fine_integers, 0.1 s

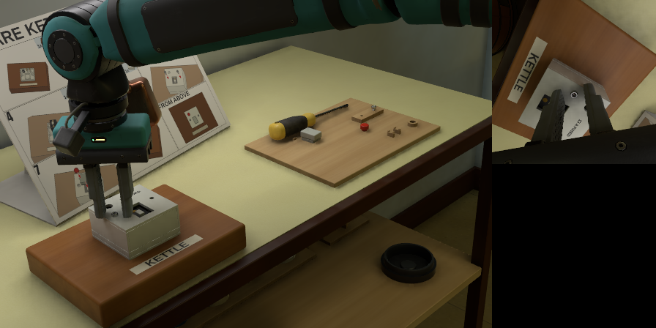R 649 184 99, 0 0 -100, 73 68 0, 24. Camera -66 643 577, 64 -62 -46, -72 -70 -5
64901,18430,9922,-12564,-28764,-48,2412

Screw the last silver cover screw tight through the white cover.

64921,18185,10789,-12584,-28748,-61,2412
